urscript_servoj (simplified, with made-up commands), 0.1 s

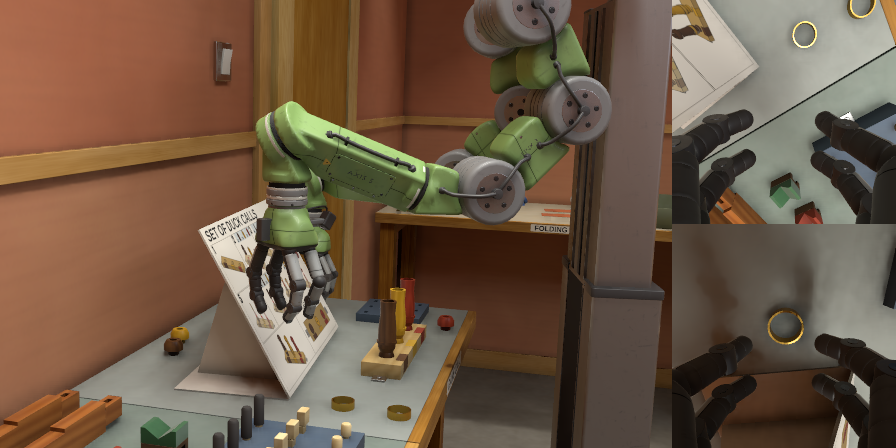R joints 10 -21 51 62 146 113 -37, 444 -244 877, 1 6 -100, -99 17 0, 48, tips 18 -32 146, 18 32 146, -18 31 147, -18 -32 146. L joints 15 -29 62 78 123 144 64, 409 285 988, 0 0 -100, -72 69 0, 48, tips 19 32 146, 18 -32 147, -18 -32 147, -18 31 147. Torso joints 846. Base. Camera 230 1471 1301, 9 -98 -15, -100 -9 3
right: servoj([0.1688, -0.3618, 0.8972, 1.0886, 2.5486, 1.9797, -0.6440])
right: rq_move(157)
right: set_thumb([0.018, -0.032, 0.146])
right: set_index([0.018, 0.032, 0.146])
right: set_middle([-0.018, 0.031, 0.147])
right: set_ring([-0.018, -0.032, 0.146])
left: servoj([0.2633, -0.5081, 1.0862, 1.3630, 2.1442, 2.5181, 1.1133])
left: rq_move(158)
left: set_thumb([0.019, 0.032, 0.146])
left: set_index([0.018, -0.032, 0.147])
left: set_middle([-0.018, -0.032, 0.147])
left: set_ring([-0.018, 0.031, 0.147])
set_torso([0.846])
set_base([0.000, 0.000, 0.0000])

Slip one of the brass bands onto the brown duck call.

right: servoj([0.1686, -0.3539, 0.8808, 1.0832, 2.5590, 1.9599, -0.6343])
right: rq_move(159)
right: set_thumb([0.018, -0.031, 0.146])
right: set_index([0.018, 0.031, 0.146])
right: set_middle([-0.018, 0.032, 0.147])
right: set_ring([-0.018, -0.031, 0.146])
left: set_middle([-0.018, -0.031, 0.147])
set_base([0.000, 0.000, -0.0002])
